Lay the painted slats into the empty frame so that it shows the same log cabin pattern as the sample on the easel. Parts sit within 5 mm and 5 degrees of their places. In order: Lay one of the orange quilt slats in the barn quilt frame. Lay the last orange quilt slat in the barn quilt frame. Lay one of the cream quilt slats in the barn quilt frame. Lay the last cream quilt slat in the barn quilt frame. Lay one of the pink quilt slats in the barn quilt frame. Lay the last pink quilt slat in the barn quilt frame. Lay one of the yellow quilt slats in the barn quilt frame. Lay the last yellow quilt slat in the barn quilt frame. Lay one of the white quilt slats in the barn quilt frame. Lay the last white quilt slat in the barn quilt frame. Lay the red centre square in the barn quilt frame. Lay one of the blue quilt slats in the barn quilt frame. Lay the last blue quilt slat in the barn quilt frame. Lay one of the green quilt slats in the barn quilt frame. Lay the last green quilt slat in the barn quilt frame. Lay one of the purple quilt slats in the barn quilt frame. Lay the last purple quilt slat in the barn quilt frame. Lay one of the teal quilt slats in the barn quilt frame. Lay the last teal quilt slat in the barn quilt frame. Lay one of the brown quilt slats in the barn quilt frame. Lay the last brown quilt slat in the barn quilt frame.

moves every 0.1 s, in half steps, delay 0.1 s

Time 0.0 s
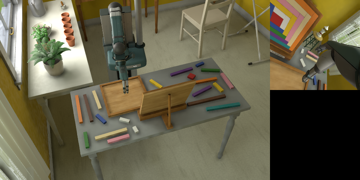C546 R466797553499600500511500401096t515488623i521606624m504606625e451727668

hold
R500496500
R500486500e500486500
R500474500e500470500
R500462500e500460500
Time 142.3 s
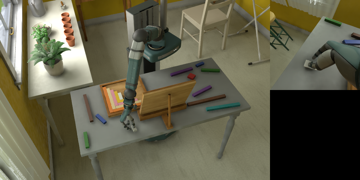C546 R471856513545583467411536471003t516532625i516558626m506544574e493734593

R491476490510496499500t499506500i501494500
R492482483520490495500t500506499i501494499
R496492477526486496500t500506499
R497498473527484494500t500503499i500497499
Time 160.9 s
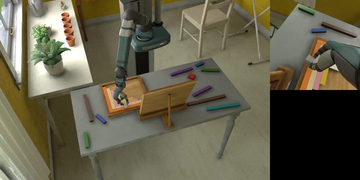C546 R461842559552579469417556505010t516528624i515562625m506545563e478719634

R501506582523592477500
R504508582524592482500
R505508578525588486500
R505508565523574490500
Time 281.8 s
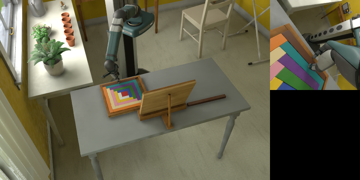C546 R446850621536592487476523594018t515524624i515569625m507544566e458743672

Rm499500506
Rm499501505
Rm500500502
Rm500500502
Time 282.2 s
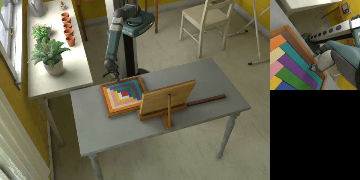C546 R446849621536592487476523594019t514523624i515571625m506544572e458742672

R500494500
R500486500
R501472501499498499500
R506458500499490496500m500500501
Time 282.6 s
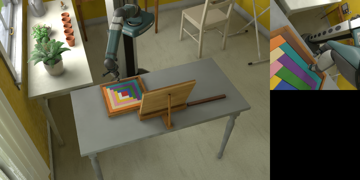C546 R446846621536592487475523594020t514523624i515571625m506543574e459742673

R517452498497470484500
R529454496493448474500
R538468498491430465500
R543484497488418460500
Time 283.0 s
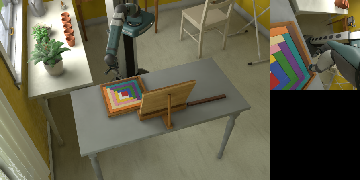C546 R451836621551586496453532582019t515523624i515571625m506543574e460736675

R546494494490416458500
R547498493492416458500
R547500493492414458500
R550502493490414458500
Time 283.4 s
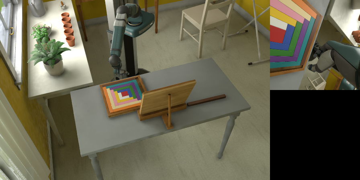C546 R464834621568564536426560532019t515523624i515571625m506543574e466738672

R550504493492414458500
R550502493492414458500
R551502494494414460500
R553502496495414459500
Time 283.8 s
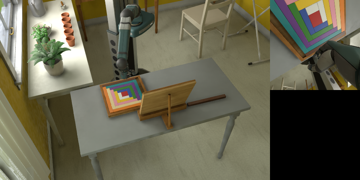C546 R476834620549548573444581483019t515523624i515571625m506543574e472744669

R554502497497414460500
R554502497499414460500
R554500500499414460500
R554502503499414460500
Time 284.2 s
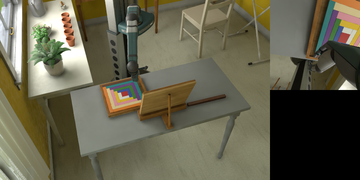C546 R487834621505540591492591460019t515523624i515571625m506543574e482750666

R555502505502414460500
R555502505505414461500
R553502506505414461500
R553500509505414461500
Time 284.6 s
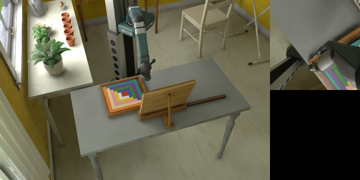C546 R498835621459544580543587475019t515523624i515571625m506543574e492753666

R552502510508414461500
R552504510509414462500
R549504510511414461500
R548504511511414461500
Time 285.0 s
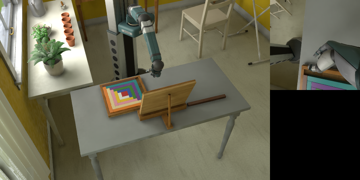C546 R509836622431557545570569519019t515523624i515571625m506543574e503752668

R546506513512414460500
R545508511514414461500
R545510511514414461500
R543510510516414461500
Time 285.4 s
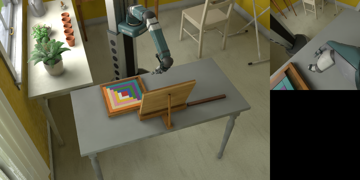C546 R520839624434575505557545569019t515523624i515571625m506543574e510748672

R542512508516416461500
R542516505518416460500
R542518505519416461500
R541520504519418461500
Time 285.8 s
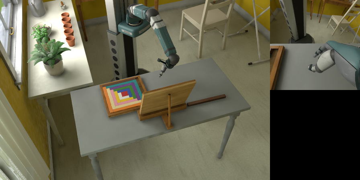C546 R531843624464592483511522597019t515523624i515571625m506543574e515747675

R534518502516432467500
R525514501513450475500
R514508501506472486500
hold
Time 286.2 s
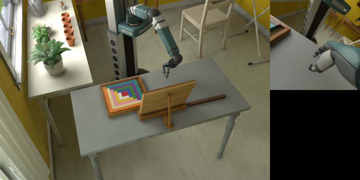C546 R537846625489598483476514596019t515523624i515571625m506543574e518748676

hold
R499500499
hold
B506500500
B515500500
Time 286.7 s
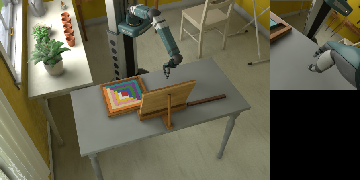C546 R537846624490598483476514596019t515523624i515571625m506543574e518748675

B526500500
B536500500
B545500501
B553500501
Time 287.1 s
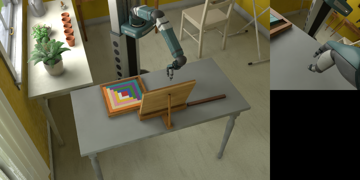C546 R547846617490598483476514596019t515523624i515571625m506543574e530748666

B559500500
B563500500
B565500500
B566500501
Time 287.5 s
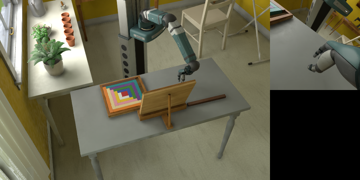C546 R569846600489598483476514596019t515523624i515571625m506543574e552748649

B565500501
B562500500
B556500500
B550500500
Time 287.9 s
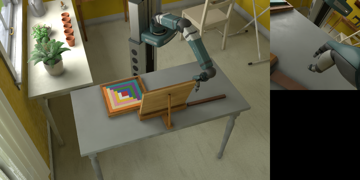C546 R588846585489598483476514596019t515523624i515571625m506543574e569748636

B542500500
B533500500
B523500500
B512500500
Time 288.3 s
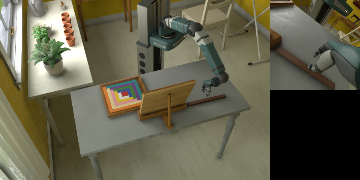C546 R605846572489598483476514596019t515523624i515571625m506543574e585748623

hold
hold
hold
hold
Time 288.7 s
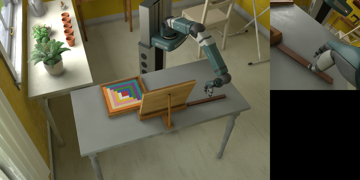C546 R606846572489598483476514596019t515523624i515571625m506543574e586748623

R500510494504500502500
R500522492507500505500
R502536490507502505500
R503544492507502505500
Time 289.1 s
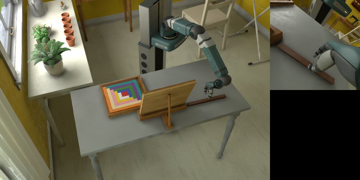C546 R606849570488598487476510597019t515523624i515571625m506543574e587756620

R502538496504500502500
R500526497
R501512499
R500504500500500500500
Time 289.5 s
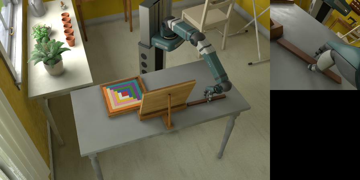C546 R606856569486598490476507597019t515523624i515571625m506543574e587763619

hold
hold
Rt501505500i500496500
hold
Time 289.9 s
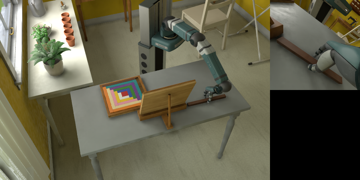C546 R606857569486598490476507597019t515523624i515571625m506543574e587763619

Ri500495500
Rt500504500i500495500
Rt500504500i500495500
Rt500504500i500495500
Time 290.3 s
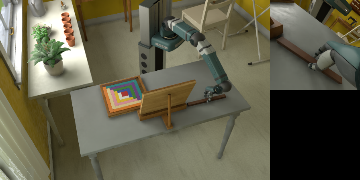C546 R606857569486598490476507597011t515528624i516566625m506543574e587763619

Rt500501500i500499500
Rt500505498i500494498m500500499
Rt501510497i502490497m500500497
Rt501513496i502487496
Rm500500497
R500494500t501513496m500500497
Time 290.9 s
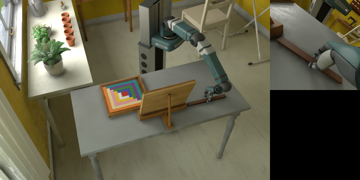C546 R606857569486598490476507597009t515530624i516563625m506543572e587763619

R501486501t501513497m500500497
R501470501m500500497
R500454506499502501500
R489438521494514508500m500500497
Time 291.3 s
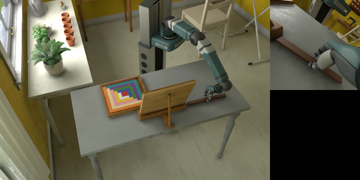C546 R606852570486598489476507597008t515530624i516563625m506544568e587758620

R475428538491526514500
R447432555487542522500
R420444563486554526500m500500497
R397456559489556523500
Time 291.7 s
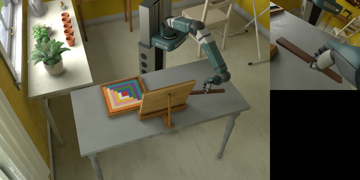C546 R597838579471595486499514599008t515530624i516564625m506544566e581735627

R384464550493554519500
R377470540499550517500m500501499
R374472530502546511500
R371476524505544509500
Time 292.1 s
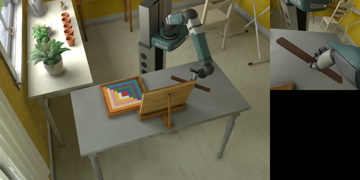C546 R571830590455589496534521591009t515530624i516564625m506544563e566722630

R370480519507544507500
R370484514507546507500
R368488511507548507500
R369492507508548509500
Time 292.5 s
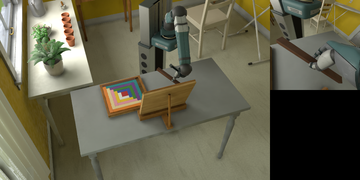C546 R541826594452586516562520576009t515530624i516564625m506545563e547720630

R369500504509550510500
R370510498512556513500
R374516497513558518500
R397520496512550516500
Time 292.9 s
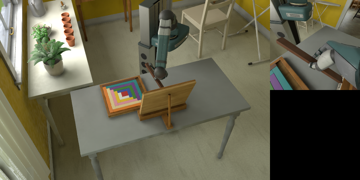C546 R512826596457581541586522547009t515530624i516564625m506545563e528729627

R425520494509538513500
R463512495505520509500
R492504497
hold
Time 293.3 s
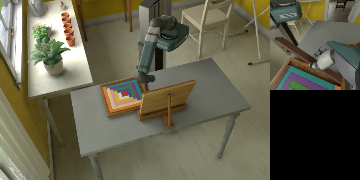C546 R498829596462575555592526528009t515530624i516564625m506545563e520736625

hold
hold
hold
R501512501496500501500t501510497i501489497
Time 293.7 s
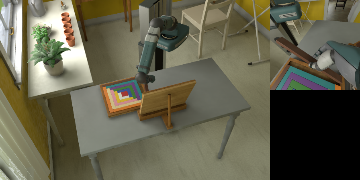C546 R498829596462575555592527528009t515530624i516564625m506545563e520736625

R501524504490498504500t501509498i501491498
R503534506487498504500t501508498i501492498
R501542507487498504500t501507498i501492498
R497542508490498501500t501506498i501493498
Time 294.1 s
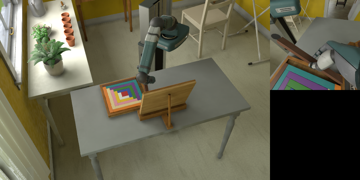C546 R498835596460577549591531527009t515530624i515564626m506545563e520734626

R494536508494498500500
R491530508496498498500
R490530509493498498500m500500501
R490530509493498498500i501494498
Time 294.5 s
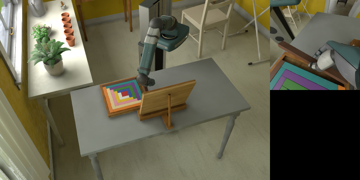C546 R497844598460580545591531526010t516529624i515564625m506545563e519736625

R490528506496498498500
R493524504
R494518503497500500500t500505499m500500501
R496510501
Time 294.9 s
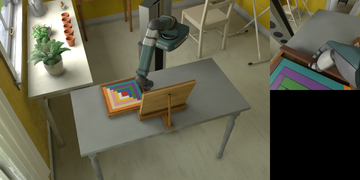C546 R495849599460581542591531526010t516529624i515564625m506544564e517738625

R497502500497498500500
R493500498
R487498498497498500500i500498500
R487498498497498500500
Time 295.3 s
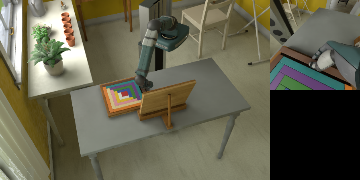C546 R493850599460582540591532526005t516532623i516560624m506544565e516738625

R490500498497500500500
R496504498t500502500
R500508500i500498500
R500508500
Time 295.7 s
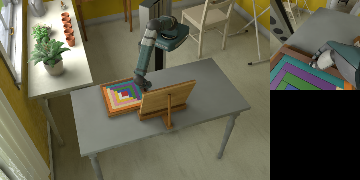C546 R492850598460583539591532526003t516534623i516560624m506544565e515738625

R500508500
hold
hold
hold
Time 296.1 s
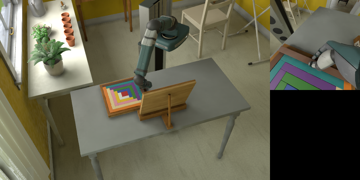C546 R492851598460583538591532526004t517533624i516559625m506544565e516738625

R500506500501498499500i500498499
R500506497
R500506497
R499506499
R499506499
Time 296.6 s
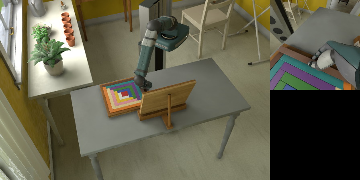C546 R493851598460583539591532527005t519532624i516558624m506544565e516739625

hold
hold
R500500500500500500500
hold
hold
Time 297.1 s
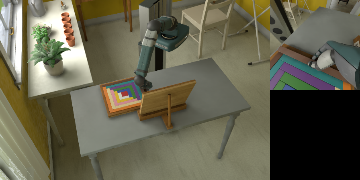C546 R493851597459583539591532527004t519532624i516558624m506544565e516739625

hold
R500500500
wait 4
R497504500t498502499i500501500m500500501
R497506500t498497500i500506501m500500502
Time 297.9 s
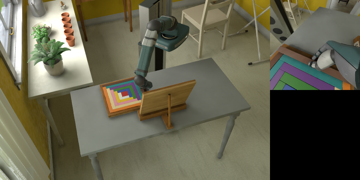C546 R493851597459583539591532527003t518533624i516558624m506544565e516739625

R497504500t497492500i499511501m500499508
R499500501t497490501i499511501m500499505
R499490501t498492501m500500503
R499482501m500500502
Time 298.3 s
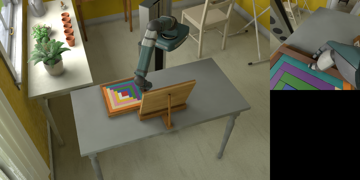C546 R493851597460583539591532527016t515525624i515569625m507543571e516739625

R500488500
Rm500500503
hold
Rm500500502
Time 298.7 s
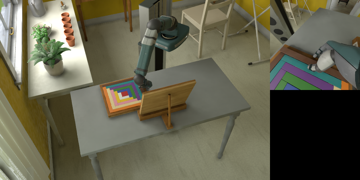C546 R493848597460583539591532527020t515522625i515571625m507543573e516738626

hold
R500494500
R500486500
R500472500
R499460501501506504500
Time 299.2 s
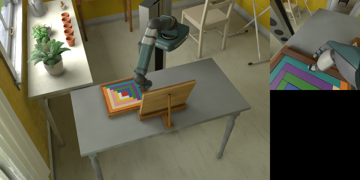C546 R492845597460583538591532527020t515522625i515571625m507543574e517736627

R498454507505526514500
R497456511507546526500
R491472514509564535500
R488488516511578539500
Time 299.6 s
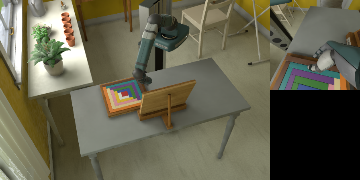C546 R492836600461574555588547499020t515522625i515571625m507543574e517730630

R486498518513584539500
R486500520512584538500
R485502522511584536500
R483504520511586536500
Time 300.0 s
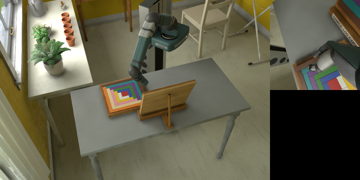C546 R490835605482561577561569460020t515522625i515571625m507543574e514729632

R483504523511586533500
R482502524510586532500
R483500526511588530500
R484500527513588529500
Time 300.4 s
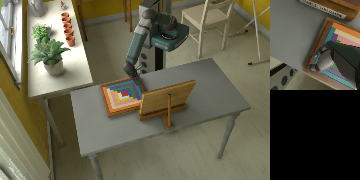C546 R487836611528554580500583444020t515522625i515571625m507543574e508725639

R484502527511588528500
R486502529510588526500
R487500530510588526500
R490500531511588525500
